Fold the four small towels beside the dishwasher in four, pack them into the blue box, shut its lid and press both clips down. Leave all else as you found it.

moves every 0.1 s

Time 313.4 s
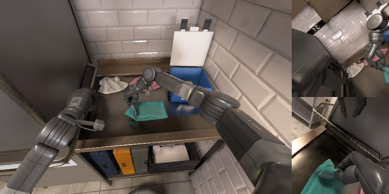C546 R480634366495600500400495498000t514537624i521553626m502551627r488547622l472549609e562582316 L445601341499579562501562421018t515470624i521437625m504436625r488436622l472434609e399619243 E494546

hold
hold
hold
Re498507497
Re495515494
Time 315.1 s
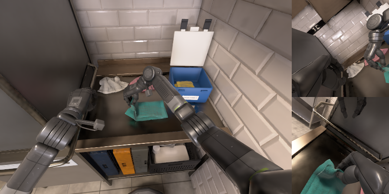C546 R480634366495600499400495498000t514537624i521553626m502551627r488547622l472549609e548599306 L445601341499579562501562421018t515470624i521437625m504436625r488436622l472434609e399619243 E494546

R514497501501500504500
R519497501501500506500
R522496501501500507500
R523497501502500507500
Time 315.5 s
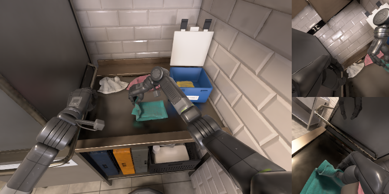C546 R487633367487599501401487498000t514537624i521553626m502551627r488547622l472549609e554603304 L445601341499579562501562421018t515470624i521437625m504436625r488436622l472434609e399619243 E494546

R523497501502500507500
R523498500502499507500
R523500501502499506500
R523502501502498504500
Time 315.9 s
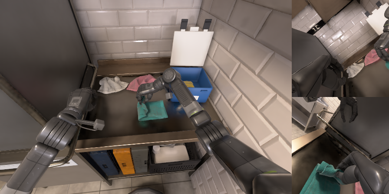C546 R497633367478597504403478497000t514538624i521553627m502551627r488547622l472549609e562606301 L445601341499579562501562421018t515470624i521437625m504436625r488436622l472434609e399619243 E494546

R522503500503498504500
R522504500503498504500
R522504500502498503500
R522504501502498504500
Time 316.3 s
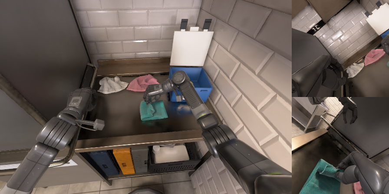C546 R506635368472596507404473493000t515538624i522554627m502551627r488547622l472549609e567608299 L445601341499579562501562421018t515470624i521437625m504436625r488436622l472434609e399619243 E494546

R521506500503498504500
R521507501503498504500
R520508501502498505500
R520510501501499506500
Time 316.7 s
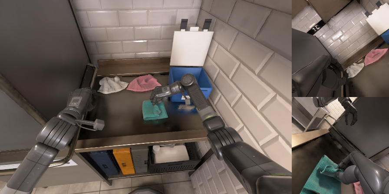C546 R515638369465593510406466489000t515538624i522554627m502551627r488547622l472549609e572609297 L445601341499579562501562421018t515470624i521437625m504436625r488436622l472434609e399619243 E494546

R520511500502499506500
R519511500502500505500
R518511500502500505500
R514508500501499504500
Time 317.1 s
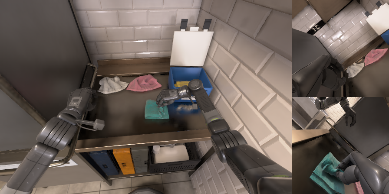C546 R523643370457590512410459487000t515538624i522554627m502551627r488547622l472549609e574610295 L445601341499579562501562421018t515470624i521437625m504436625r488436622l472434609e399619243 E494546

R509505500501499502500
R505502500
hold
hold
hold
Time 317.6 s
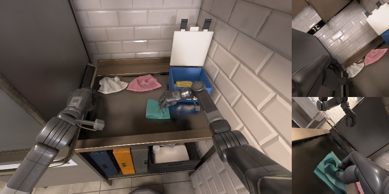C546 R525645370456589513411457486000t515538624i522554627m502551627r488547622l472549609e575610295 L445601341499579562501562421018t515470624i521437625m504436625r488436622l472434609e399619243 E494546

R500499499t505533484i498478490m503488493r500501500l500501500
R500499499500500501500t503517493i499490496m502497496r499507500l498507500
Rt501499499i500504499m501508498r500511500l499515501
Rt500492500i500508498m499510498r500514500l500512500
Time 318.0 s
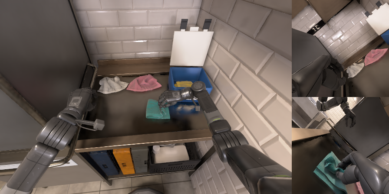C546 R525645370455588512411457486005t515538624i522558627m504557626r487555622l471559610e575610295 L445601341499579562501562421018t515470624i521437625m504436625r488436622l472434609e399619243 E494546

Rt500490501i499509498m499510498
Rt500491501i499507498m499508499r500506500l501505499
Ri500503500m500503500r500503500
Rt500499500i500499500m500499500
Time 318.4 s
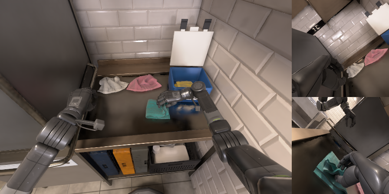C546 R525645370455588512411457486022t515528624i521565625m504565625r487564622l472566609e575610295 L445601341499579562501562421018t515470624i521437625m504436625r488436622l472434609e399619243 E494546

Rt500504499i500502500m500501500r500499500l500499500
Rt501511498i500499500m500499500r500498500
Rt501516496i500497499m500498499
Rt502519494i500492498m500496499
Rt501513495r500499500l500499500
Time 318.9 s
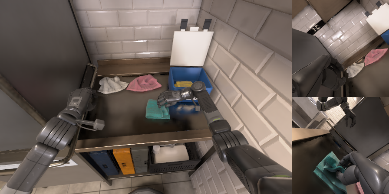C546 R525645370455588512411457486006t516542621i521563624m504563624r487562622l473564609e575610295 L445601341499579562501562421018t515470624i521437625m504436625r488436622l472434609e399619243 E494546

Rt501505498i500497499l500498500
Rt500500501i500498500m500499500r500499500
Rt500498501i500499500m501500500r500499500
Rt500496501i500500501r500499500
Rt500497501r500498500l500499500
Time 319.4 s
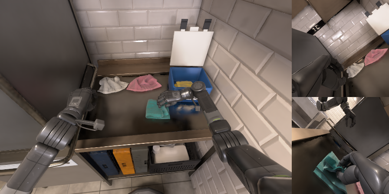C546 R525645370455588512411457486007t516541622i521563625m504562624r487561622l473562609e575610295 L445601341499579562501562421018t515470624i521437625m504436625r488436622l472434609e399619243 E494546

Rt500497501i500501500
Rt500497502m499501501
hold
Rt500498501
Rm500499500l500499500
R501499498
